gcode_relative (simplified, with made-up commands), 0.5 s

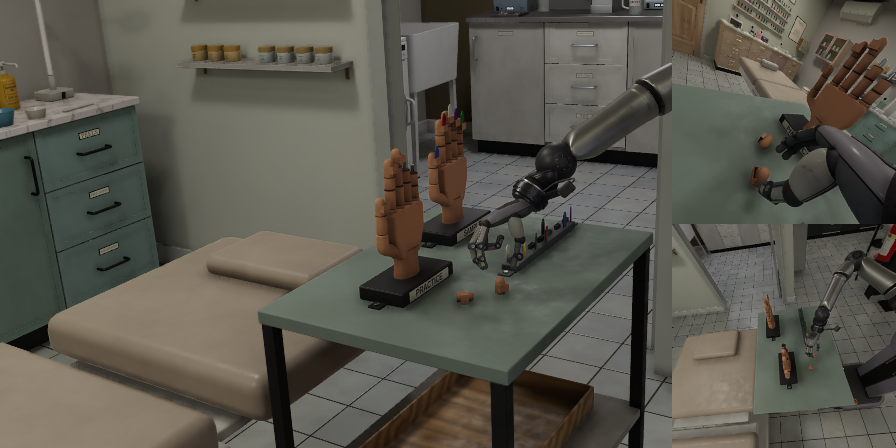R 450 -73 910, -13 36 -92, 81 58 12, 39, tips 12 14 105, 20 65 106, 6 65 105, -8 34 55. Base. Camera -180 1204 1468, 57 -76 -31, -81 -58 -8

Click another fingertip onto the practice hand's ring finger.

G91 G1 X-2.3 Y0.0 Z5.5 A-2.6 B-0.4 C-10.2 S38.9
